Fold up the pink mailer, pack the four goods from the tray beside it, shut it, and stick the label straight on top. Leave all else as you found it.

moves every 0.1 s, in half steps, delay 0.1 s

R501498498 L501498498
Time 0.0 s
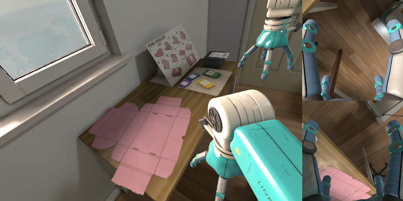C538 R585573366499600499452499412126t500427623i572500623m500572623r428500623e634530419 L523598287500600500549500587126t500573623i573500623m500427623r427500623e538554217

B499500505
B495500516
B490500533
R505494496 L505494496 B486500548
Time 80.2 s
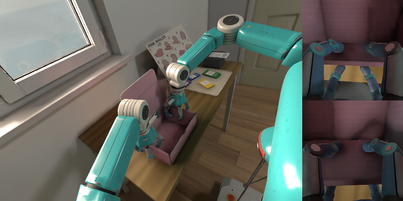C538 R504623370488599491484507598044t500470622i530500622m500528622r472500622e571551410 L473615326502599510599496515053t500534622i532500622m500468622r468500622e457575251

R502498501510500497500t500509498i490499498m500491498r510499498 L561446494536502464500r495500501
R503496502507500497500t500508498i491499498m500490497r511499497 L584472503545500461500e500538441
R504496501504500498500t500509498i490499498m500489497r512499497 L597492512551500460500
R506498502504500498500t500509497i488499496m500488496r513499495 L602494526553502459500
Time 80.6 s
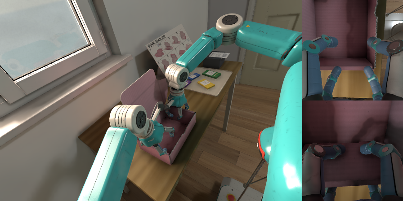C538 R504623371491600497484502599034t500476622i525500621m500523621r476500621e569549408 L488606326528588538594467509065t500540623i539500623m500461623r461500623e456578241

R503498502504500498500t500510496i487499495m500487495r513499494 L597486540553500459500
R503498502504500498500t500510496i486499495m500486495r515499494 L590476557552500461500
R503498502506500499500t500511496i485499494m501485494r516499493 L583468566552500461500
R503498500507500497500t500511495i483499493m501484493r517499492 L574468565549500466500
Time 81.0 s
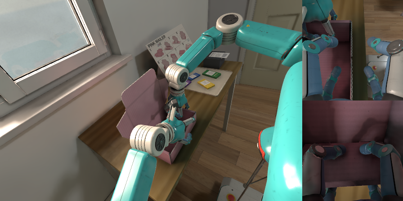C538 R505623371492600500484499599033t500477622i525500622m500523622r477500622e569549408 L509602337550555567579440489065t500540623i539500623m500461623r461500623e460596237

R503498500505500496500t500512494i482499492m501483491r518499491 L561472556540500472500
R503500500505500496500t500513494i481499491m501481490r519499490 L547480541529500479500
R502500501508500496500t500514494i480499491m501480490r520499490 L532486528519500487500
Ri479499491m501479489r522499489 L516492512510498493500
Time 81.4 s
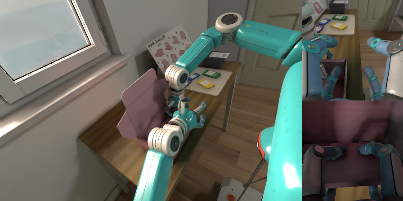C538 R505623371493600503484496599032t500477621i524500621m500523622r477500622e568548407 L522596349558524578567431471065t500540623i539500623m500461623r461500623e468612245

Rt500515493i478498490m501478488r523499488
Rt500516493i477498489m501476487r524498487 L503498500500500500500
Rt500516492i476498488m501475486r525498486
R501500498t500517491i475498487m501474485r526498485 L503498502
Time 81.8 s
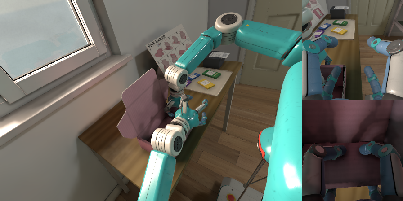C538 R505623371494600504484495599032t500477621i524500621m500522622r477500622e567548406 L523596350558521579566431470065t500540623i539500623m500461623r461500623e470614246

Rt500518491i474498486m501473484r527498484 L511500515
Ri473498485m501472483r528498483 L520502531
Rt500519491i472498485m501472483r528498483 L529502542
Ri472498485m501472483r528498483 L534504549
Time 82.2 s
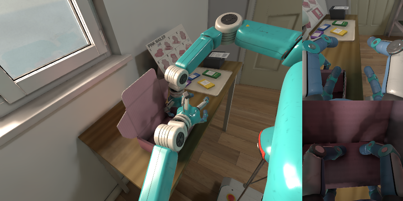C538 R505623371494600504484495599032t500477621i524500621m500522622r478500622e567548406 L526596355558521579566431470065t500540623i539500623m500461623r461500623e471615250

Rt500519490i472498485m501472482r528498482 L532508548499498502500
Ri473498485m501472482r528498482 L528512540
Ri473498485m501472482r528498482 L515520523
Ri473498485m501472482r528498482 L505524506
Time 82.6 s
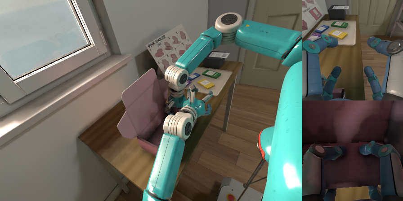C538 R505623371494600504484495599031t500478621i524500621m500522622r478500621e567548406 L532599364558522579566431471065t500540623i539500623m500461623r461500623e475616261

Rt500518491i473498486m501472483r528498483 L501526498
Ri473498486m502472483r528498483 L501524498
Ri473498486m502472482r528498483 L500520500
Ri473498486m502472482r528498483 L498518499
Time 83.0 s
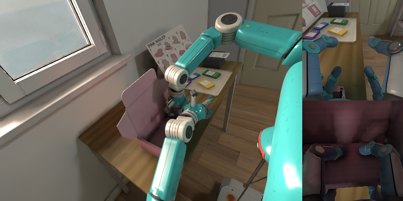C538 R505623371494600505484495599031t500478621i524500621m500522622r478500621e567548406 L532604365557521579566431470064t500540623i539500623m500462623r461500623e477619260

Ri473498486m502472482r528498483 L501524498498500499500m500496500
Ri473498486m502472482r528498483 L503528500m500493501
Ri474498486m502472482r528498483 Lm500490501
Ri474498486m502472482r528498483 Lm500487501
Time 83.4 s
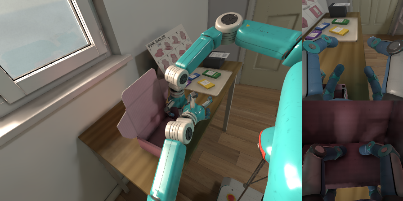C538 R505623371494600505484494599031t500478621i524500621m500522622r478500621e567548406 L531605364556521580568433469056t500540623i539500623m500470622r461500623e477619259

Ri474497486m502472482r528498482 Lm500483501
Ri474497486m502472482r528498482 Lm500481501
Rt500515493i477497489m502475485r525497485 L506524499m500480501
Rt500511496i483497493m502480489r519497490 L504530498m500478501
Rt500507498i488497496m502485493r515497493 L504534498m500477500
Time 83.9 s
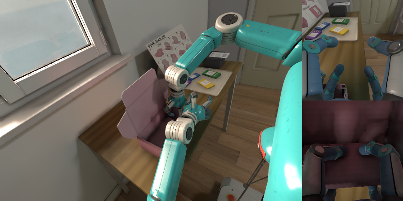C538 R505623371494600505484494599031t500478621i524500621m500522622r478500621e567548406 L532605364556521580569434469057t500540623i539500623m500469623r461500623e477619259

Rt500505498i491497497m502488494r512497494 L502538497m500475500
Rt500504499i493497498m502490495r509497496 L502542497m500474499
R500500500t500503500i495497499m502492496r508497497 Lm500472499
Rt500502500i496497499m502493497r506497497 Lm500471498
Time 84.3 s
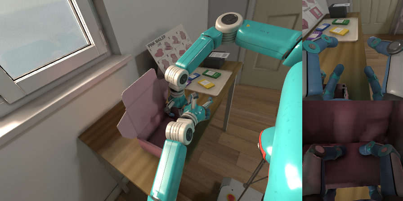C538 R505623371494600505484494599033t500477622i524500621m500523622r477500622e567548406 L532605364556520580569436468058t500540623i539500623m500469623r461500623e477620259

Rt500501500i497497500m502494498r505497498 Lm500469498
Ri498497500m502494498r505497498 Lm500468497
Ri497498500m502495498r505497498 Lm500466497
Ri498498499m502495497r504497498 Lm500465496
Rt501500500i499498500m502496498r503497499 Lm500464496
Ri500498500m501497499r502498499 Lm500463495
Rt500499500i500498500m501498499r502498499 L498544496m500463495
Ri500499500m501498499r501498499 Lm500462494
Ri501499500m501498499r501498499 L495546497m500462494
Rt500499501i501499501m501498500r501498500 Lm500461494
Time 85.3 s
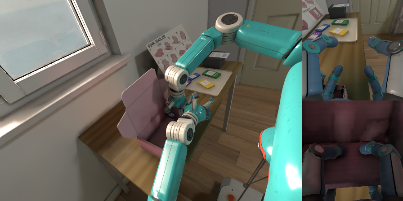C538 R505623371494600505484494599035t500476622i525500622m500524622r476500622e566548406 L532605364556520580570436467061t500540623i539500623m500465623r461500623e477620259

Ri501499501m501498500r501498500 Lm500461493
Rm501498499r501498500 Lm500461493
Ri499500499m501498499r501498499 Lm500461493
Rm501499499r500498499
Rm501499499r500498499
Rt500502499i496500499m501494498r505498499 L495544497
Rt500510496i485500494m502483493r516498494 L496532499
Rt500518491i474500487m501473485r527498486 L497522500
Rt500519490i471500484m501471483r529498483 L496514502e502504497
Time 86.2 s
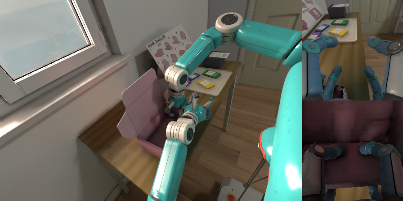C538 R505623371494600505484494599033t500476622i524500621m500523621r477500621e566548406 L533605364557521580569436467065t500540623i539500623m500462624r461500623e477619259

Rm501472483r527498483 L493510503e501502496
Rm502473483r527498483 L492512501m500471493
Rt500516492i473500484m502473484r526498484 Lm500476494
Rm502474483r526498484 Lm500480495
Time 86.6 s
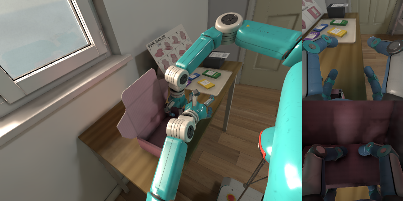C538 R505623371494600505484494599027t500480620i521500621m500520621r480500621e567548406 L533603364557521579568433469077t500540623i539500623m500449623r461500623e476618260

Rm502474483r526498484 Lm500483495
Rm502474483r526498484 Lm500485496
Rt500514493m502474483r526498484 Lm500487497
Rm502474483r526498484 Lm500488498
Rm502474483r526498484 Lm500490498
R497500500m502474483r526498484 Lm500491499
Rm502474483r526498484 Lm500491499
Rm502474483r526498484 Lm500492499
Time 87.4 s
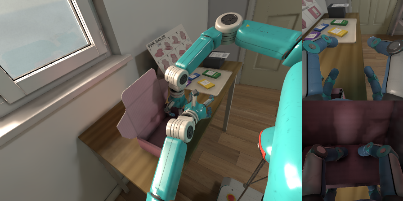C538 R505623371494600505484494599026t500481620i521500620m500520621r480500621e567548406 L533604364557521579568433470072t500540623i539500623m500454623r461500623e476618260

Rm502474483r526498484 Lm500492499
Ri475500484m502474483r526498484 Lm500493499
Rt500513494m502474484r526498484 Lm500493499
Rm502474483r526498484 L498516499m500494500
Rm502474483r526498484 L498522499m500494500
R497500498m502474484r526498484 L498526499m500494500
Rm502474484r526498484 L500530500
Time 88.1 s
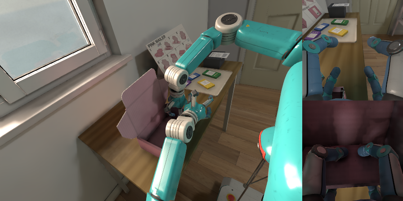C538 R505623371495600505484494599026t500481620i521500620m500520621r480500621e567548406 L532604365557521580568433469067t500540623i539500623m500459623r461500623e476619260

Rm502474483r526498484 L501532498
Rm502474483r526498484 L503532500
Rm502474483r526498484 L503532500
Ri474500484m502474484r526498484 Lm500486499
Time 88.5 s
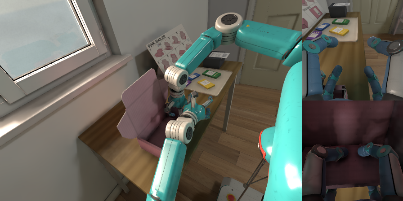C538 R505623371495600505484494599026t500481620i521500620m500520621r480500621e566548406 L532605364556522580569435469062t500540623i539500623m500465623r461500623e476619259

Rm502474483r526498484 Lm500485499
Rm502474483r526498484 Lm500484499
Rt500512494i474500483m502474483r526498484 Lm500482499
Rm502474483r526498484 Lm500481499
Rm502474483r526498484 Lm500480499
Rt500507497i481500489m503480489r520498490 L504532498m500479499
Rt500503499i486500492m503485492r514498493 L504536498m500479499
Rt500500501i489500495m503489495r510498496 L502540497m500478499
Rt500499500i492500496m503492496r507498497 L502542497m500477499
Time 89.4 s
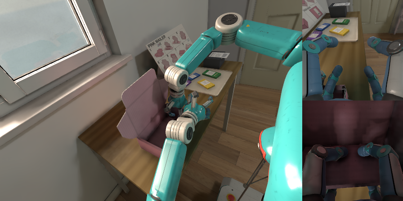C538 R505623371495600505484494599027t500480621i521500620m500521621r479500621e566548406 L532605364556521580570436469062t500540623i539500623m500465623r461500623e476619259

Rt500498500i495500497m502494497r505498498 L502544497m500477498
Rt500498500i497500498m502495498r504498498 Lm500476498
Rt500498501i498500499m502496499r503498499
Ri499500500m502497499r502498500 Lm500475498
Ri500500501m502498499r502498500 Lm500474497
Ri502500501m500498500 L500542497
Rm500498500 Lm500473497
Rm500499500
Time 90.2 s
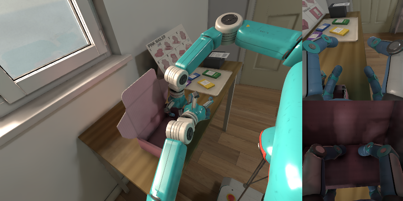C538 R505623371495600506484494599033t500477622i523500621m500523622r477500622e566548405 L532605364556521580570437468063t500540623i539500623m500463623r461500623e476619259

Ri502500501r501500500 Lm500472496
Rt500499500 L500544497m500471496
Ri502500501m500499500 L498544496
Rm500499500r501500500 L499546494m500471496
Rm500500499 Lm500470496
Ri501500500m500500499r501500500 Lm500470495
Rt500499500m500501500r501500500 Lm500469495
Rm500500501r500500499
R499500502r500500499 L497500500500500500500
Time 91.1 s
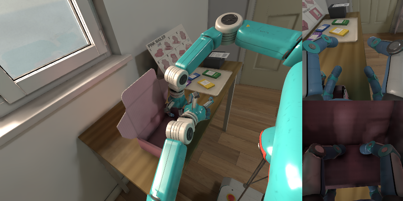C538 R505623371495600506484494599035t500476622i525500622m500524621r477500622e566548405 L532605364556521580570437467064t500540623i539500623m500462623r461500623e476619259

Rm500499500r501500500 Lm500469495
Rt500502500i499500500m500498499r502500500 L494502501
Lm500486496
Rm500498500r502500500 Lm500490497
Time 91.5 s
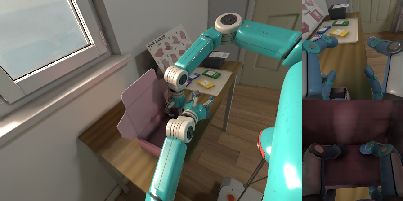C538 R505623371495600505484494599034t500476622i525500622m500523622r477500622e566548406 L532604364556521580572439466081t500540623i539500623m500445622r461500623e476618260

Ri499500500r502500500 Lm500494499
R498500499t500501500i499500500m500498500 L495534497490498486500m500496500
Rr503500500 L493560493485496477500m500499500
R498502499t500502500i499500500 L499568492481498479500m500498500
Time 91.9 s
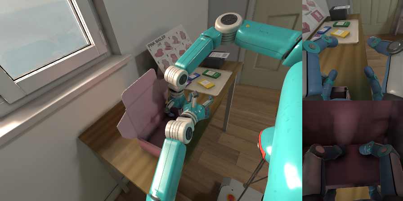C538 R505623371495600505484494599032t500477622i524500622m500522622r477500622e566548405 L530604364556518581569436467069t500540623i539500623m500457623r461500623e476619258

R498502499r503500499 L509564491m500492500
R500498503 L500496503501500498500m500484500r499500500
Rt500501500 Lm500479500
Ri499500500 L499496502503498490500m500482499
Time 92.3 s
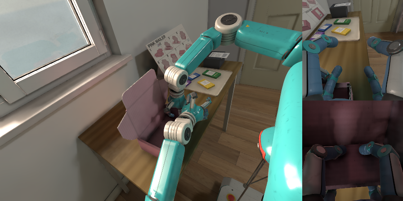C538 R505623371495600505484494599031t500477622i524500622m500522622r478500622e566548405 L530604365555520581572439466069t500540623i539500623m500457623r461500623e476618258

L502502497m500498500
Lm500501500
R500502497t500501500i499500500m500499500r501500500 L501500498m500503500
R500506497497498498500t500501500i501500500m500501500r501500500 L503494500m500502500
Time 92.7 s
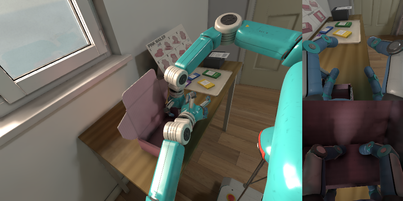C538 R505623371495600505484494599031t500477622i523500622m500522622r477500622e566548405 L529604365556518581570437466071t500540623i539500623m500456623r460500623e476619258

R500510497t500498500i502500500m500502500r499500500 L503488500m500502500
R500514497500498497500t500496500i504500500m500503500r497500500 L501484498m500503500
R500514497 L501488498m500503500
hold
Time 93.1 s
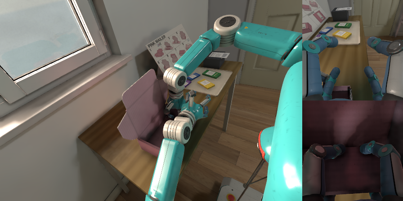C538 R504625371496600504483495598037t500475623i526500622m500524622r475500622e566550405 L530602365556518581569436467069t500540623i539500623m500458623r460500623e476619259

Rm500501500r499500500 L501496498m500502500
hold
hold
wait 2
R504500498
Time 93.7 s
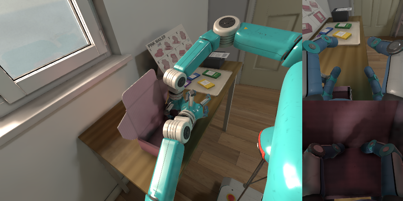C538 R504626371496600504483495598039t500473622i527500622m500526622r474500622e565550405 L530602365556518581569435467067t500540623i539500623m500460623r460500623e476619259

hold
R503498500
hold
hold
Rt500498501i498500501m500498501r503500501
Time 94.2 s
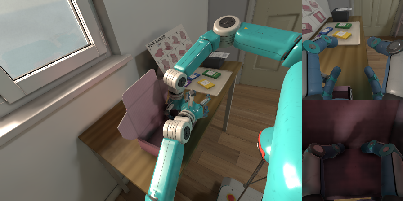C538 R505626371496600504483495598040t500473623i527500623m500526623r474500623e565550405 L530602365556518581569435467067t500540623i539500623m500460623r460500623e476619259

hold
Ri497500501m500497501r504500501
Ri501500500m500496500r499500500
Rt500501500i499500500m500499500r502500499
Rt500511496i486500494m500486494r516500493
Rt500520491i473500487m500474486r528500485
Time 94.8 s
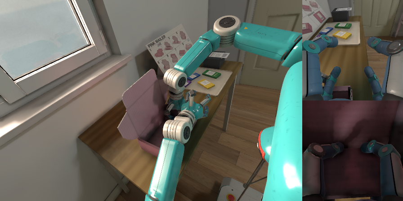C538 R505626371496600504483495598038t500472623i527500623m500524623r475500623e565550405 L530602365556518581569435467067t500540623i539500623m500460623r460500623e476619259

Rt500524488i466500480m500467479r534500479
Rt500521489i467500480
R502498501t500517491i471500482m500473482r528500482
R503498502498500503500t500513493i477500486m500478486r522500486
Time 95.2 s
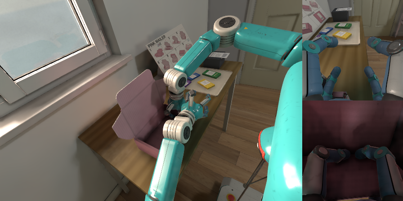C538 R505626371496600504483495598013t500486618i515500619m500511618r489500618e565550405 L530602365556518581569435467067t500540623i539500623m500460623r460500623e476619259

R503496502494500505500
R505496503490500507500r522500485
R505496503489500509500i476500484m500478485
R504496505489500509500
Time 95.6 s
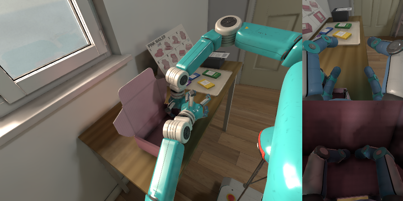C538 R505626372492600499482500598012t500486619i514500620m500511619r489500619e568551408 L530602365556518581569435467067t500540623i539500623m500460623r460500623e476619259

R505498503491500506500
R505498503492500504500
R503498502495500504500
hold
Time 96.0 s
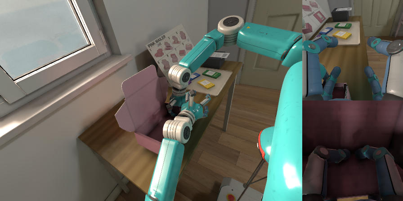C538 R506626373488599492482505598012t500486619i514500620m500511619r489500619e572552411 L530602365556518581569435467067t500540623i539500623m500460623r460500623e476619259

hold
hold
R501496498505500496500
R501496498509500494500
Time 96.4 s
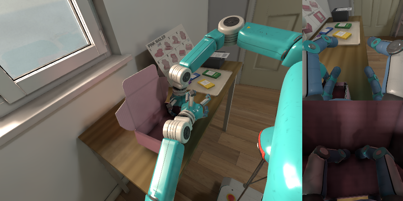C538 R506626373488599493482505598012t500486619i514500620m500511619r489500619e573553412 L530602365556518581569435467067t500540623i539500623m500460623r460500623e476619259

R501496498510500493500
R500496500511500491500
R498498499511500491500 L501502498
R500498497509500494500 L501506498
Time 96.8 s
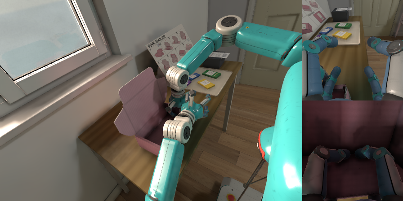C538 R506626373494600501482498598012t500486619i514500620m500511619r489500619e569551409 L530602365556518581569435467067t500540623i539500623m500460623r460500623e476619259

R501496498505500496500 L502508501
L502512501
L501514498
L501514498
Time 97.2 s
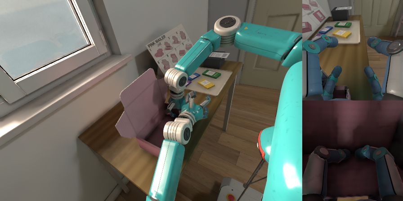C538 R506626373496600505482495598012t500486619i514500620m500511619r489500619e567551406 L530604365556518581569436467063t500540623i539500623m500463623r460500623e476620258

L500516500m500495500
L500520500m500493500
Lm500491501
Lm500488501
